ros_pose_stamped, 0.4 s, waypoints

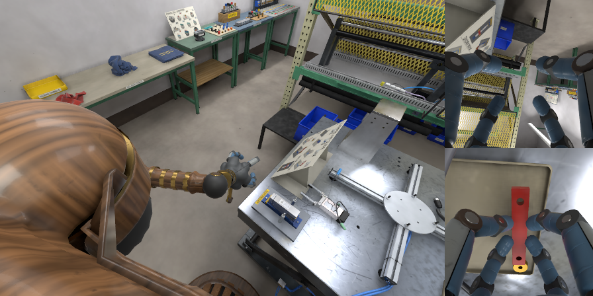R 547 -656 50, 0 0 -100, 77 64 0, 28, tips 0 -24 178, 25 2 177, 2 24 178, -23 -2 177. L 562 236 229, 82 0 -58, -49 52 -70, 72, tips 0 46 179, 46 0 179, 0 -45 178, -45 0 179. Base. Camera 99 42 922, 53 38 -76, 57 -82 0
right_pose: {position: {x: 0.5471, y: -0.6556, z: 0.0497}, orientation: {x: 0.426, y: 0.905, z: 0.000, w: 0.001}}
right_gripper: {position: 0.0284}
right_thumb: {thumb_x: 0.0000, thumb_y: -0.0238, thumb_z: 0.1780}
right_index: {index_x: 0.0253, index_y: 0.0020, index_z: 0.1773}
right_middle: {middle_x: 0.0025, middle_y: 0.0242, middle_z: 0.1778}
right_ring: {ring_x: -0.0228, ring_y: -0.0019, ring_z: 0.1772}
left_pose: {position: {x: 0.5619, y: 0.2362, z: 0.2288}, orientation: {x: -0.435, y: 0.774, z: -0.224, w: 0.402}}
left_gripper: {position: 0.0719}
left_thumb: {thumb_x: 0.0000, thumb_y: 0.0460, thumb_z: 0.1790}
left_index: {index_x: 0.0456, index_y: 0.0000, index_z: 0.1788}
left_middle: {middle_x: -0.0002, middle_y: -0.0454, middle_z: 0.1783}
left_ring: {ring_x: -0.0454, ring_y: -0.0003, ring_z: 0.1787}
base: {forward: 0.0000, left: 0.0000, turn_left: 0.000}

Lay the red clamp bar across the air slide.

right_pose: {position: {x: 0.5484, y: -0.5843, z: 0.1294}, orientation: {x: 0.425, y: 0.905, z: 0.001, w: -0.001}}
right_gripper: {position: 0.0138}
right_thumb: {thumb_x: 0.0000, thumb_y: -0.0158, thumb_z: 0.1741}
right_index: {index_x: 0.0144, index_y: -0.0076, index_z: 0.1724}
right_middle: {middle_x: -0.0045, middle_y: 0.0122, middle_z: 0.1718}
right_ring: {ring_x: -0.0128, ring_y: 0.0054, ring_z: 0.1727}
left_pose: {position: {x: 0.5615, y: 0.2374, z: 0.2287}, orientation: {x: -0.435, y: 0.774, z: -0.224, w: 0.402}}
left_gripper: {position: 0.0723}
left_thumb: {thumb_x: 0.0000, thumb_y: 0.0471, thumb_z: 0.1789}
left_index: {index_x: 0.0457, index_y: 0.0005, index_z: 0.1789}
left_middle: {middle_x: -0.0002, middle_y: -0.0455, middle_z: 0.1784}
left_ring: {ring_x: -0.0462, ring_y: -0.0011, ring_z: 0.1779}
base: {forward: 0.0000, left: -0.0001, turn_left: 0.001}
